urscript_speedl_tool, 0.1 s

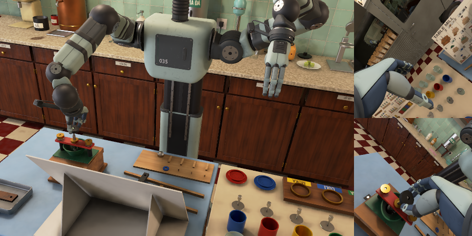R -315 574 883, -18 98 4, 18 -1 98, 29, tips 14 18 104, 21 61 105, 4 59 105, -8 36 47. L 262 331 762, 0 100 0, 25 0 97, 81, tips 13 10 103, 18 -89 104, 3 -89 105, -11 -90 102. Base. Camera 776, 3 51 86, 100 -6 0

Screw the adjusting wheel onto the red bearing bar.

speedl(in_tool([0.012, 0.001, 0.005, 0.00, -0.17, 0.00]), a=5) # right
rq_move(209) # right
set_thumb([-0.012, 0.002, 0.005]) # right
set_index([0.000, 0.000, 0.000]) # right
set_middle([0.003, 0.010, 0.005]) # right
set_ring([0.000, 0.000, 0.000]) # right
speedl(in_tool([0.000, 0.000, 0.000, 0.00, 0.00, 0.00]), a=5) # left
rq_move(0) # left
set_thumb([0.000, 0.000, 0.000]) # left
set_index([0.000, 0.000, 0.000]) # left
set_middle([0.000, 0.000, 0.000]) # left
set_ring([0.000, 0.000, 0.000]) # left
set_base([0.000, 0.000, 0.00])
